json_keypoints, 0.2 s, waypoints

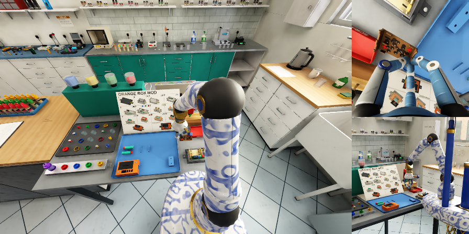R 444 83 86, -1 0 -100, -2 100 0, 0, tips 0 -10 146, 6 4 146, -6 4 146. Base. Camera 19 144 718, 68 -6 -73, -9 -100 0
{"arm": {"points": [444.1, 82.5, 205.6, 443.7, 72.9, 85.6, 443.3, 92.9, 85.7], "thumb": [0.0, -9.5, 146.2], "index": [5.7, 4.0, 145.9], "middle": [-5.6, 3.8, 145.8]}, "base": [0.0, 0.0, 0.000]}

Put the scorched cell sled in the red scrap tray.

{"arm": {"points": [474.0, 33.6, 206.4, 474.4, 19.4, 86.5, 474.1, 46.5, 86.4], "thumb": [0.0, 5.9, 137.6], "index": [-10.9, -8.1, 132.9], "middle": [10.4, -9.2, 132.8]}, "base": [-0.1, 0.1, 0.000]}
